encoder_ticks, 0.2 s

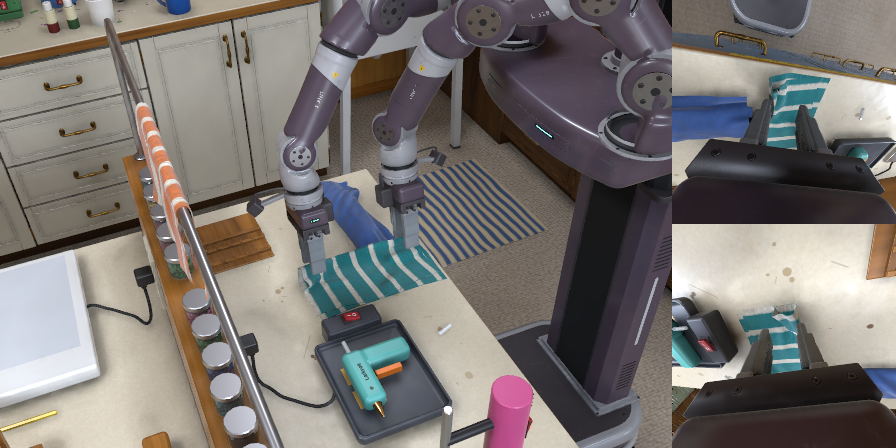R joints -13 76 -3 75 -157 -31 -8, 539 -34 855, 0 21 -98, 2 -98 -21, 36. L joints -42 38 60 57 -16 35 57, 355 -29 855, -1 22 -98, -2 98 22, 36. Torso joints 813. Base. Camera 823 925 1780, -25 -72 -64, -93 36 -4
1901,2914,2015,2902,262,1697,1958,36,1568,2482,2730,2694,1865,2447,2698,36,813,0,0,2048

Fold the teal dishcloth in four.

1901,2890,2014,2918,255,1688,1966,36,1568,2451,2729,2715,1870,2459,2693,36,812,0,0,2048
